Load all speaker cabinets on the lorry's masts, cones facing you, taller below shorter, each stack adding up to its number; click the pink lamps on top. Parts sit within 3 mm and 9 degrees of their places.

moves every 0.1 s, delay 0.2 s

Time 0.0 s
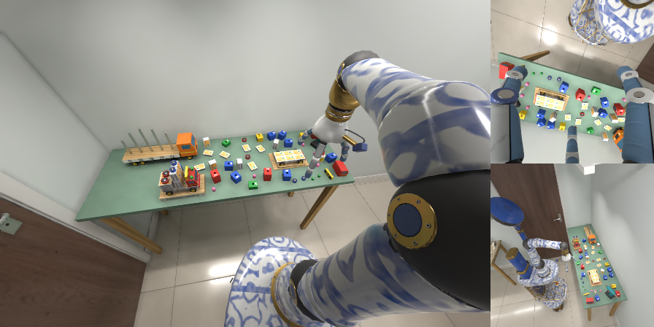C549 R557597338500600499400500507142t500418647i571541647m429541647e541532258

hold
R498500501500499500500t500506500i495497500m505497500
R494500503500498500500t500512500i490494500m510494500
R484500508500495500500t500511500i490494500m510494500
R470500515500491500500t500509499i491495499m509495499
R456500521500487500500t500506500i491495500m509495500
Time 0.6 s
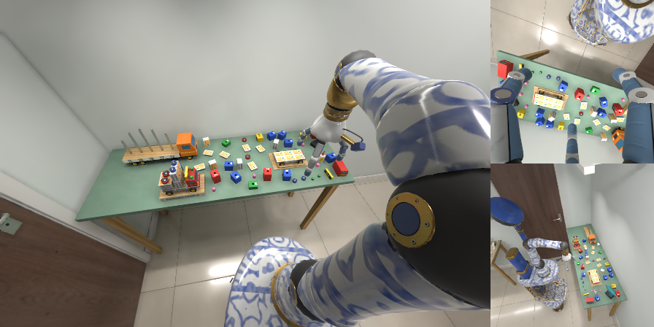C549 R555597339500600499400500505129t500427647i563536647m437536647e541532259

R447501526500484500500t500505500i490495500m510495500
R443507528501482500500t500506500i490494500m510494500
R442516529501482501500t500507500i490494500m510494500
R441529529501482501500t500508500i490494500m510494500
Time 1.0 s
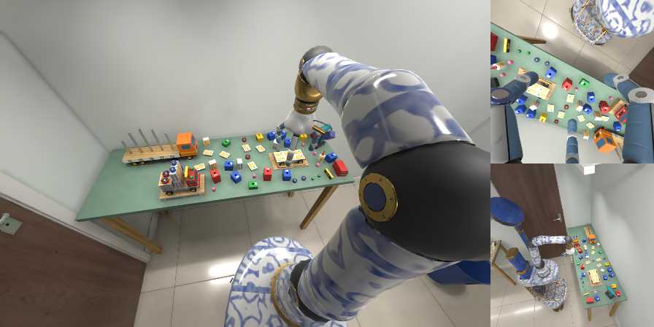C549 R536597348501600499401501484106t500436647i552530647m448530647e538533266

R441543530500481501500t500508500i490494500m510494500
R441551529501481501500t500508500i490494500m510494500
R442554529501482501500t500508500i496497500m504497500
R448556526501484501500t500508500i495497500m505497500
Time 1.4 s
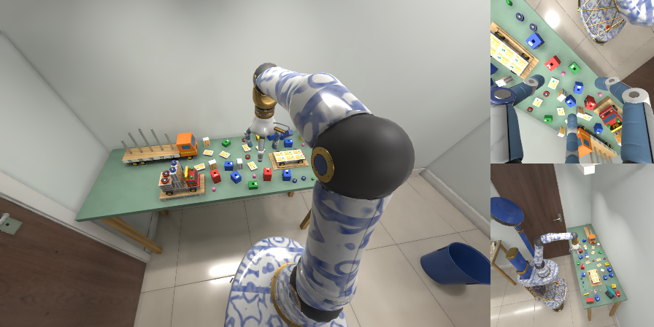C549 R515608359501600499408500461084t500444647i541524647m459524647e531536281

R454557523501486501500t500511500
R467552516501490501500t500505499i492496498m508496498
R482545509501494501500t500519496i475486491m525486491
R494533504502497501500t500503500i501500500m500501500
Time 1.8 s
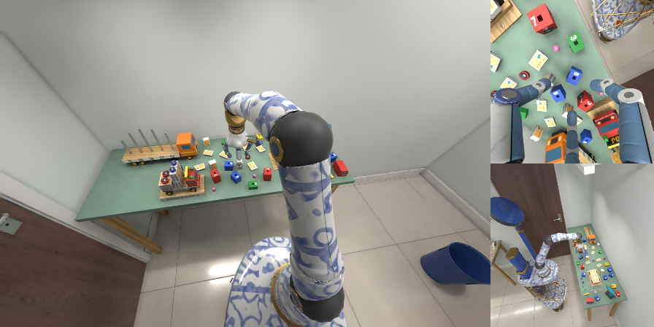C549 R490635371501600499421500439065t500457647i534519647m466519647e521546298

R499519502t500500501i507504502m493504502
R500508501
hold
R501500500
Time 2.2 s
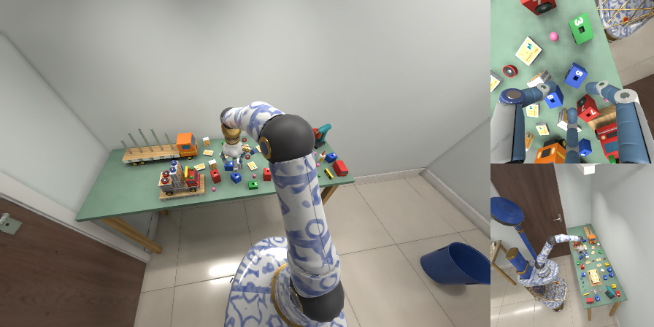C549 R487647373500600500423500436055t500462646i530517646m470517646e518551305

hold
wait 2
R501501499
R502503498
R505507496e498499498
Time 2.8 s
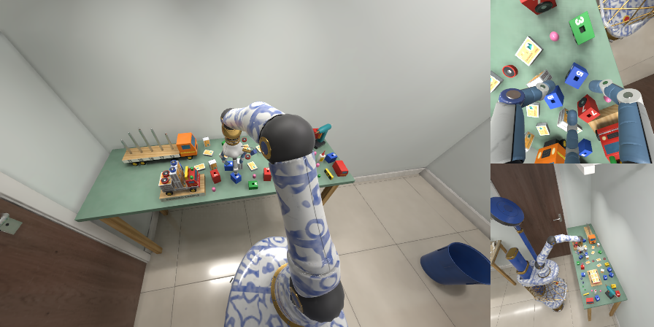C549 R487647373500600500423500436060t500462647i533519646m467519646e518551305

R506512494
R504515495
R503518497
R502519499
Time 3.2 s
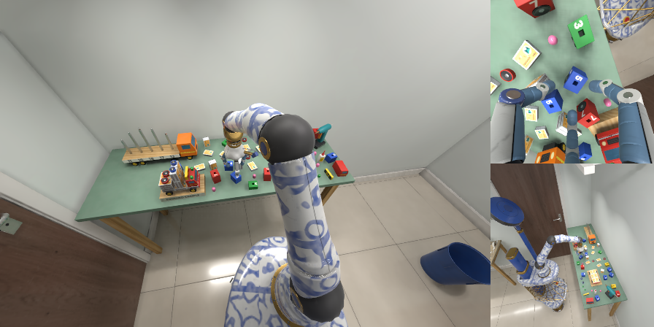C549 R489650371500600500423500436060t500462647i533519646m467519646e518550304

R501519500
R500517500
R500514499t500503500i498499500m502499500
R500509499t500508500i493496500m507496500
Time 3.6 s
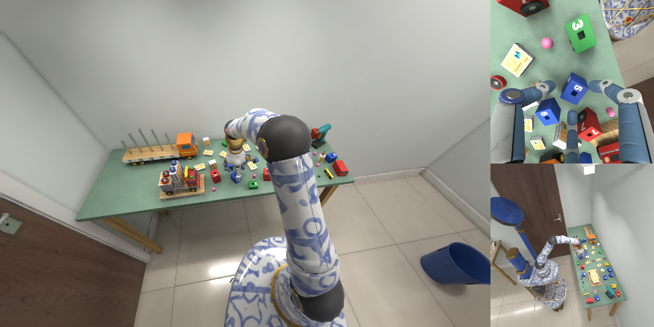C549 R490658371500600500423500436060t500462647i533519646m467519646e517552307

R500505500t500512500i490494500m510494500
Rt500512500i490494500m510494500
Rt500500499i498499499m502499499
Rt500500498i493498497m507497497
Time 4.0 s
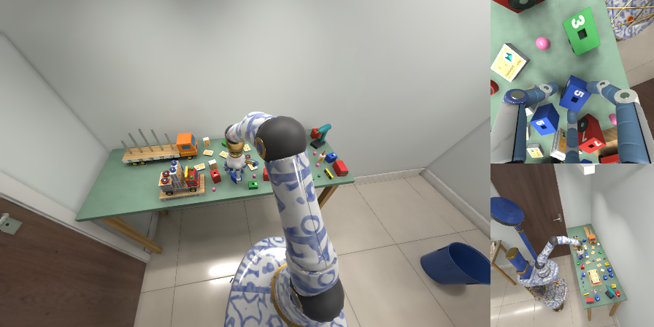C549 R490662370500600500423500436048t500469647i529516647m471516647e516554308

Rt500504497i487494494m513494494
Rt500509496i483492493m517492493
Rm516494494
R500499500t500505498
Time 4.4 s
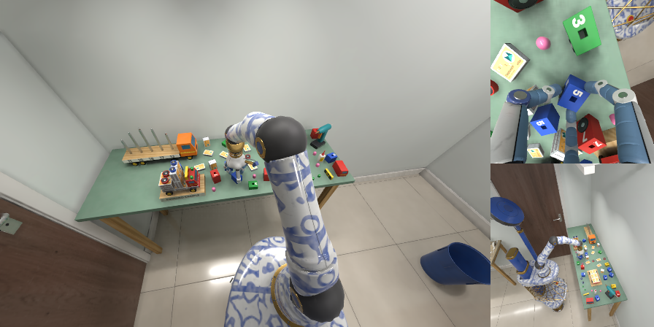C549 R490662370500600500423500436042t500474645i528513646m472513646e516554308

R500495500t500504499e498496500
R500488500i484495494e498489500
R500481500e499482500
R500476500e501478500
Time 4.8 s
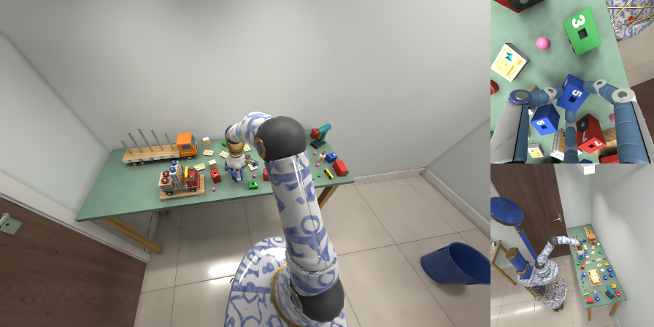C549 R490662370500600500423500436039t500476644i527512645m473512645e516554308

R500472500e501476499
R500474500i484496495e501477499
R500478499e500479500
R501480500e500480501
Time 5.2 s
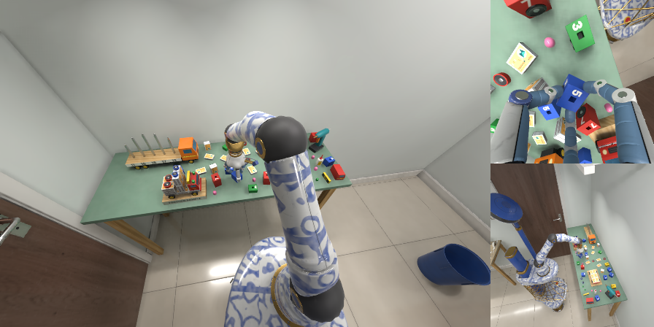C549 R490661371500600500423500436039t500476644i527512645m473512645e516553307

R501479500e499480501
R500479500m516496494e499480501
R500480499e500480501
R500481500e500480501
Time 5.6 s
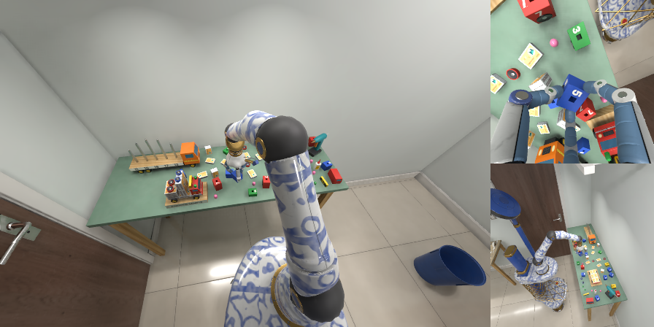C549 R490660371500600500423500436039t500476644i527512645m473512645e516553307

R500483500e499481502
R500489500e498485503
hold
hold
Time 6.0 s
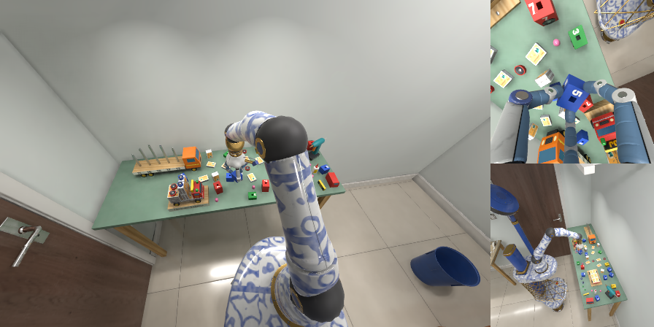C549 R490661371500600500423500436039t500476644i527512646m473512645e516554308

hold
hold
Rm516497495
R500498500
